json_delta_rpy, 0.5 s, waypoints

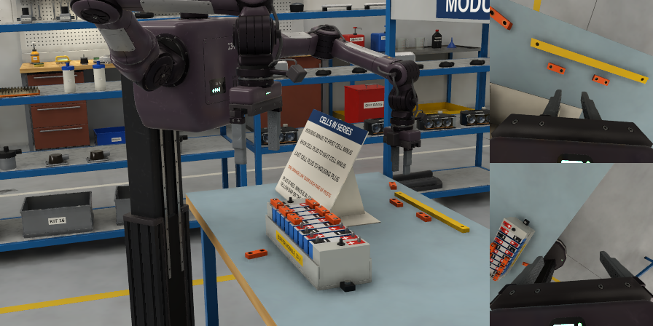R 455 -378 366, 0 0 -100, 0 -100 0, 110. L 446 463 130, 0 -1 -100, 87 -49 0, 38. Base. Camera 1059 -1394 638, -51 82 -24, 85 52 -3

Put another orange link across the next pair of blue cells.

{"right": {"position": {"x": 0.0, "y": 0.4, "z": -0.6}}, "left": {"position": {"x": -59.3, "y": 135.7, "z": -1.0}, "rotation": {"roll": 0.5, "pitch": 0.0, "yaw": 34.7}}, "base": {"forward": 0.0, "left": -0.1, "turn_left": 0.0}}
